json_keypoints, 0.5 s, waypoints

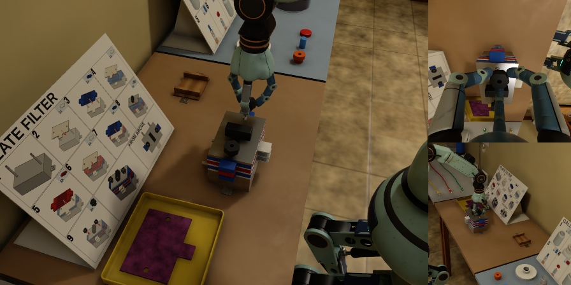R 379 9 152, 0 -1 -100, -94 35 -1, 30, tips 0 -23 146, 19 11 146, -21 11 146. Camera 176 647 707, 29 -63 -72, -91 -42 0
{"arm": {"points": [378.8, 9.9, 272.2, 402.3, -0.1, 152.3, 355.8, 17.5, 152.0], "thumb": [0.0, -22.5, 145.9], "index": [18.9, 11.5, 145.7], "middle": [-21.0, 11.4, 145.7]}}

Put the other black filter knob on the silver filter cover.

{"arm": {"points": [384.2, 10.5, 261.4, 402.0, 5.9, 141.5, 367.8, 14.4, 141.3], "thumb": [0.0, -16.5, 143.9], "index": [10.9, 7.5, 142.7], "middle": [-13.0, 6.4, 142.7]}}
